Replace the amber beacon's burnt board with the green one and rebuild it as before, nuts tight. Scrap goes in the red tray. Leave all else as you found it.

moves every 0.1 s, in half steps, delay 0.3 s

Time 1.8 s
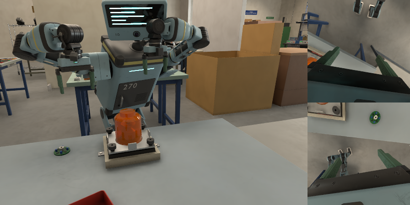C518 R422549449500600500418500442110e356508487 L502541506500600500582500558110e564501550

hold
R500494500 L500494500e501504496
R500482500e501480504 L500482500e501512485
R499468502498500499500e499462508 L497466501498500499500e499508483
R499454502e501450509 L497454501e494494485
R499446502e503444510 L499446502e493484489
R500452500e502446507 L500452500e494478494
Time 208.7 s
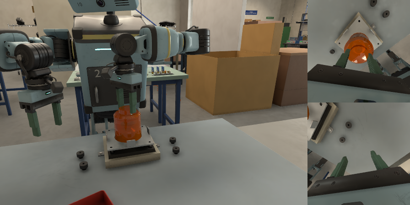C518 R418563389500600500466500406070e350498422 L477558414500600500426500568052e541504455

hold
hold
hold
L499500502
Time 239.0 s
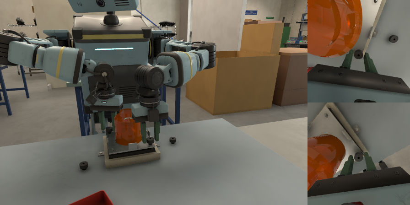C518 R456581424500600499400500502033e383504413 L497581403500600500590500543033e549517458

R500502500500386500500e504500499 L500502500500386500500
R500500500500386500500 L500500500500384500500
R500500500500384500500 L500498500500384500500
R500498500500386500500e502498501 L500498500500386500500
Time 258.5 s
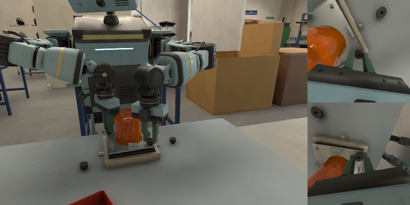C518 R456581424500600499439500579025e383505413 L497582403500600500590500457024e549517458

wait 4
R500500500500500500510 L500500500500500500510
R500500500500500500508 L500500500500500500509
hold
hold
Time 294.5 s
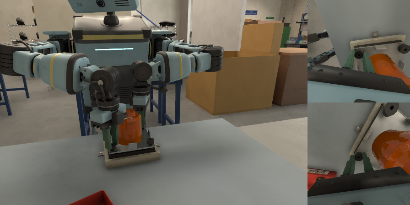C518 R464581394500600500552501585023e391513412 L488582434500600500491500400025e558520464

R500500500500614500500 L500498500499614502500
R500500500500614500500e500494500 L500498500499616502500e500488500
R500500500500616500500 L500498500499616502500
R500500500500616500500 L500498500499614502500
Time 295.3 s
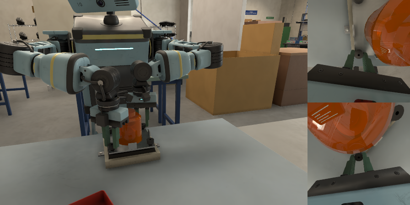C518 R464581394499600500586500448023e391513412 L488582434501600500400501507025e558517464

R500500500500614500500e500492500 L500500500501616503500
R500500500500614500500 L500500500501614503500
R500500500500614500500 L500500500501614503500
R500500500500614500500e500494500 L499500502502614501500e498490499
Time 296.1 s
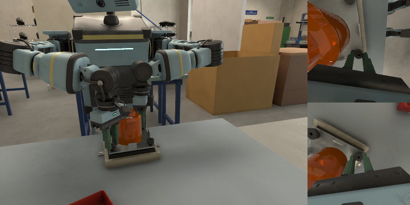C518 R464581394500600500438500422023e391511412 L489582433500600500521500598025e558514463

R500500500500614500500 L499500502500614500500
R498500499500614500500e500494500 L499500502500616500500
R498500499500616500500 L499500502502616501500
R500500500499616502500 L499500502502616501500e502490501
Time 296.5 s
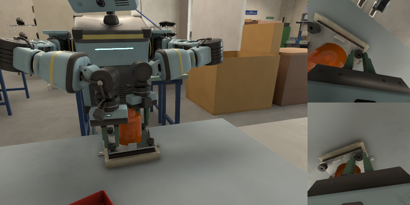C518 R464581394500600500400500495023e391510412 L488582433500600500587500549025e558513463

R500500500499608502500 L499500502499608502500
R500500500500594500500e502494501 L501500503499594502500
R498500499500570500500 L501500503502570501500
R498500499500536500500 L501500503502536501500
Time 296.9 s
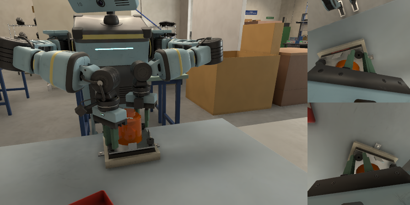C518 R464581394500600500431500573023e392509412 L488582433501600500594500466025e557512463

hold
hold
R500500500500498500510 L501500503502498501510
L501500503502498501508
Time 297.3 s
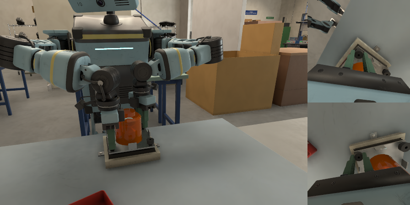C518 R464581394500600500476500597023e392508412 L488582433500600500565500424025e557512463

hold
R500500500500500500500 L500498500
R500500500500498500500 L501498498500498500500
R500500500500474500500 L501500498500474500500
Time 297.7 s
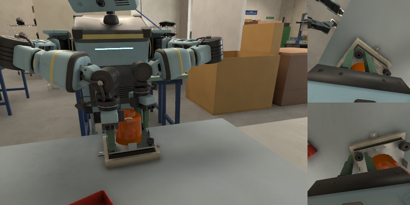C518 R464581394500600499476500597033e392508412 L488582434500600500565500424033e557512463

R499500502500444500500 L500500500500444500500
R500500500500416500500e498500499 L500500500501416498500
R500500500500396500500 L500500500501396498500e499498497
R500500500500386500500 L498500499500386500500
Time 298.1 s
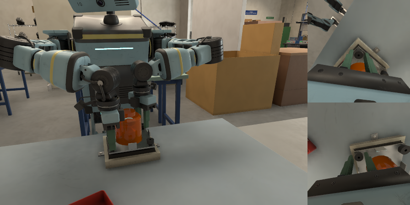C518 R464581394500600499469500595033e392509412 L489582434500600500570500429033e558512463

R500498500500386500500 L498500499500386500500
R500500500500386500500e502502501 L500500500500386500500
R500500500500384500500 L500500500500384500500
R501498498500384500500 L500500500500384500500
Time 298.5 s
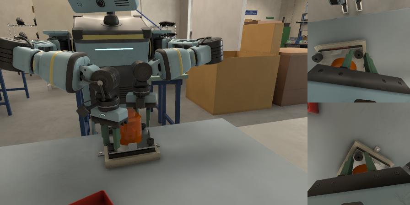C518 R464581394500600499409500541033e391509412 L488581433500600500600500503033e557512463

R498502499499386502500e503504499 L500502500503386499500e500502500
R500500500500388500500 L500500500501386498500
R502500501500386500500 L500500500500386500500
R500502500500386500500e503502499 L499500502500386500500
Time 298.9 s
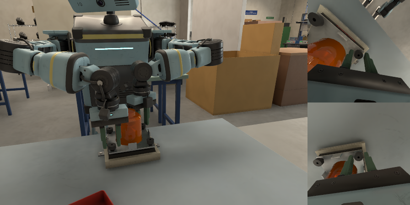C518 R464581394500600500409500458033e391511412 L488582434500600501563500578033e558514463

R500500500500384500500 L500498500500386500500
R500498500500386500500 L500500500501386498500e500500500
R500500500500386500500 L500500500501384498500
R500500500500386500500e500500500 L500500500500386500500
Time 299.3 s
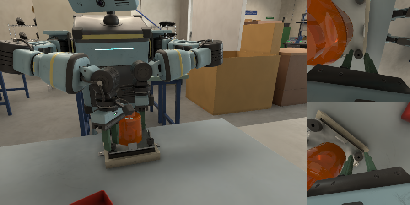C518 R464581394500600500471500404033e391511412 L488582434500600501483499598033e558515464

R500502500500384500500 L500502500500386500500
R500498500498384499500 L500500500501384498500
R500500500500384500500e500500500 L500500500501384498500e498500499
R498500499500386500500 L500500500500386500500
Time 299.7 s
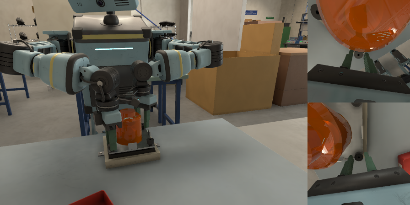C518 R464581394500600500553500415033e391512412 L488582434500600501415500552033e558516464

R500500500500386500500 L500500500500386500500
R500502500500384500500e500500500 L500500500501384498500
R500500500500384500500 L500500500501384498500
R500498500498386499500 L500500500500386500500e500504500
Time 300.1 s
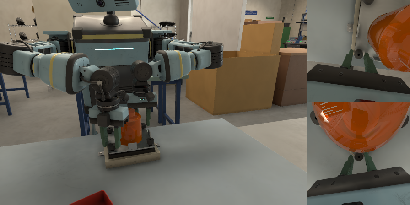C518 R464581394500600500599500484033e391512412 L488582434500600500405500470033e558517464

R500500500500398500500 L500500500500398500500
R500500500500412500467e500498500 L500498500500412500467
R500500500500444500500 L500500500500444500500
R500500500500478500500 L500502500500478500500
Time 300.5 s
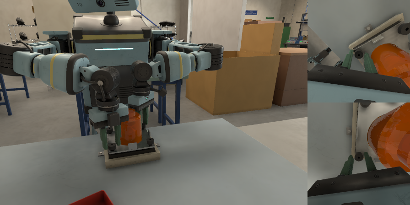C518 R464581394499600500577501564033e391513412 L488582434500600500459500409033e558519464

hold
hold
R500500500500522500500 L502502501500522500500
R500500500500552500500 L502502501500554500500
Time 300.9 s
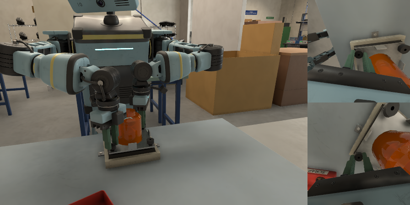C518 R464581394499600500552501586023e391513412 L488581434500600500492500400024e558519464

R500500500500582500500 L502502501500582500500
R500500500500602500500e500494500 L500502500500602500500
R500500500500612500500 L500502500500612500500
R500500500500614500500 L500502500500614500500e499488497
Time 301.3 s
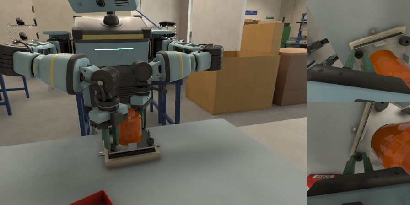C518 R464581394499600500572501569023e391513412 L488581434500600500466500406024e558519464

R500500500500614500500 L500502500500614500500
R498500499500616500500e500494500 L500502500500616500500
R498500499500614500500 L500502500499616502500
R498500499500614500500 L500502500499614502500
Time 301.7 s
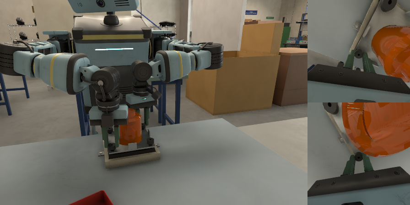C518 R464581394499600500600501494023e391513412 L488581434500600501408500461024e558518464

R498500499500616500500e500496500 L500502500499614502500e500492500
R498500499500616500500 L500502500499616502500
R498500499499614502500 L500502500499616502500
R498500499499616502500e502494501 L500502500499616502500
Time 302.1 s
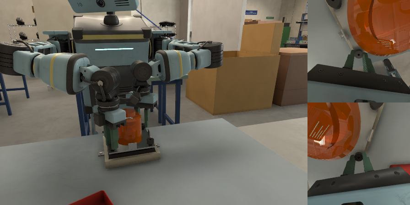C518 R464581394500600500561500421023e391513412 L489581434501600501410500544024e558516463

R498500499500614500500 L498502499501614503500
R498500499500614500500 L498502499502614501500
R498500499499614502500e502494501 L497502501500614500500e498492499
R497500501500616500500 L499502502499616502500
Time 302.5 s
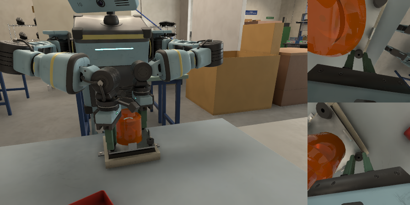C518 R464581394500600500480500402023e391512412 L489581433500600500474500597024e558515464

R497500501500616500500e500492500 L499502502501616503500
R497500501500616500500 L499502502500616500500
R499500502500616500500 L499502502500616500500
R499500502502618501500e502494501 L499500502500616500500e499492497
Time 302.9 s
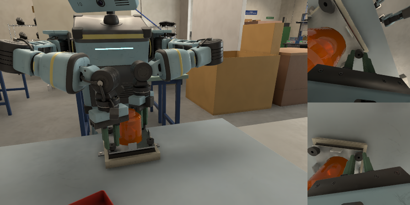C518 R464581394500600499413500450023e391511412 L489582433500600500555500583024e558514463

R499500502502618501500 L499502502500616500500
R500500500500610500500 L499502502500608500500
R498500499500592500500e502494501 L499502502500590500500
R498500499500560500500 L499500502500560500500
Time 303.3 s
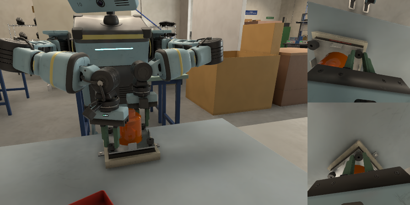C518 R464581394500600500405500531025e391510412 L488582433500600500599500515023e558513463

L500500500500528500500
hold
hold
R500500500500502500513 L500500500500502500512
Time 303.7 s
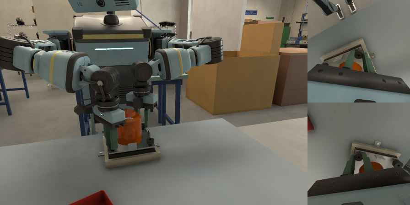C518 R464581394500600500435500576023e392509412 L488582434500600500593500462025e557512463

hold
hold
hold
R500496500500496500500 L500496500
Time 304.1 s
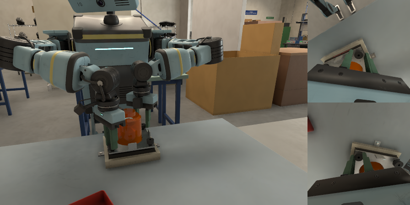C518 R464581394500600500435500576030e392509412 L488582434500600500592500461037e557512463

R500482500500486500500 L500482500
R495462503500468500500 L504464499
R478438507500442500500 L518442498500494500500
R456426512500424500540 L539428498500486500540
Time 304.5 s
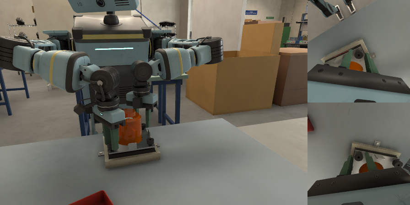C518 R464581394500600500434500575036e392509412 L488581434500600500592500460037e557512463

R432428519500418500540e425460509 L562426498500478500540
R415436526499418502540e413464515 L577434497500474500540e549462548
R406438527499418502528e404472520 L586438495501470498527e551464555
R407442525502420501500e406478527 L586440495501470498500e547472556
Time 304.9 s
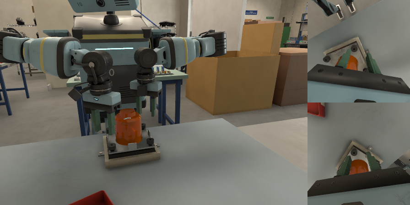C518 R458567396500600499408500539053e385503413 L494568433500600500594500467054e561506467

R411444525502424501500 L582442494500472500500e541480554
R420450524501432503500 L574448493500476500500e533482547
R441464518501450503500 L554464497503482499500
R465478509502470501500 L532476498501488498500
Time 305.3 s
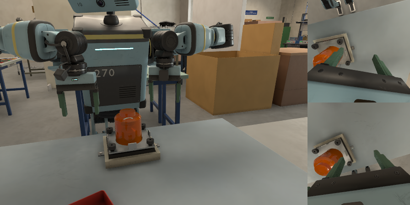C518 R438554401500600499402500479088e365497417 L513554433500600500599500488088e572499478

R484492505502486501500 L516490497
R496498501
hold
hold
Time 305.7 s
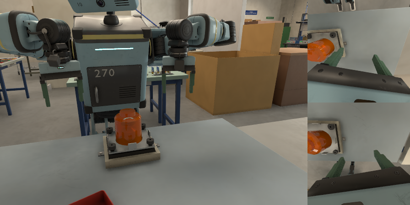C518 R427547405500600500414500449088e352495422 L523547433500600500600500500088e577496486

hold
hold
hold
hold
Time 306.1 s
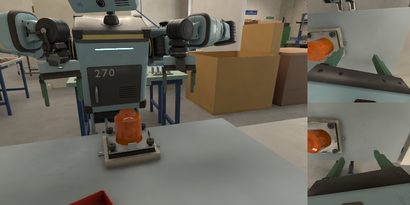C518 R427547405500600500414500448088e352495422 L523547432500600500600500500088e577496486

hold
hold
hold
hold
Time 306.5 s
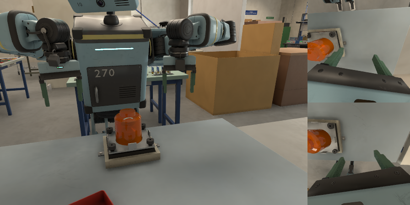C518 R427547405500600500414500448088e352495422 L523547432501600500600499500088e577496486

hold
hold
hold
hold
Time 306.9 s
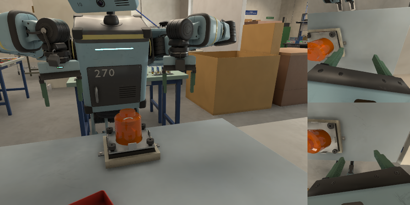C518 R427547405500600500414500448088e352495422 L523547432501600500600499500088e577496486

done
